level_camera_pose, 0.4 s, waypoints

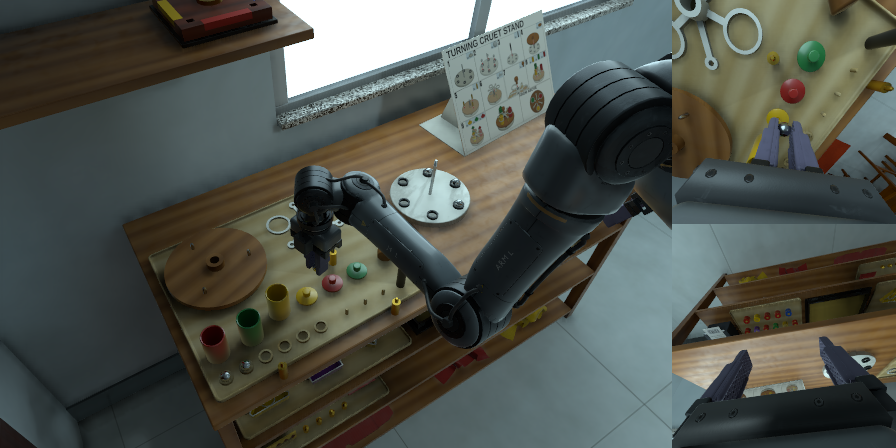R 631 779 767, -23 91 36, -84 0 -54, 94. L -40 817 649, 0 100 -1, 75 0 -67, 18. Base. Camera 923, 0 73 68, 100 0 0
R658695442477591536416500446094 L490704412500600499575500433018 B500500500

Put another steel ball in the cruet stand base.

L509708443500600500536500407000
